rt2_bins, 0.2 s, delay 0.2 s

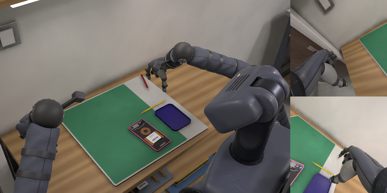R 540 -308 932, 1 1 -100, 98 -19 1, 53, tips 15 -2 125, 15 89 123, 6 44 74, -10 40 66, -21 39 60. L 547 218 1043, 2 -5 -100, -100 8 -2, 53, tips 15 2 125, 15 -89 123, 6 -44 74, -10 -40 66, -22 -39 60. Base. Camera -82 562 1796, 46 -59 -66, -78 -63 2

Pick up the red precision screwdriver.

0 133 123 126 130 125 98 179 128 135 119 128 123 128 128 128 128 128 128 128 128 128 128 120 112 133 118 124 114 179 128 121 119 128 133 128 128 128 128 128 128 128 128 128 128 128 128 128
